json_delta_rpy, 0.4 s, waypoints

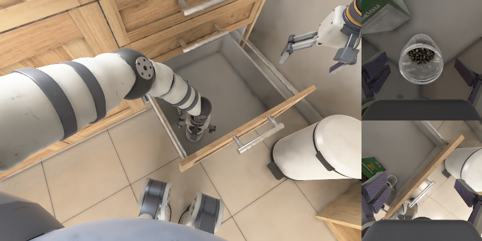R 552 -236 612, 10 -1 -100, -8 -100 0, 120. L 404 15 286, 6 0 -100, 2 -100 0, 120. Camera 159 15 981, 35 10 -93, 27 -96 0

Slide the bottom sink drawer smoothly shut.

{"right": {"position": {"x": 0.0, "y": 0.0, "z": 0.4}}, "left": {"position": {"x": -1.4, "y": 1.0, "z": 104.4}, "rotation": {"roll": 0.0, "pitch": 2.1, "yaw": -0.8}}}
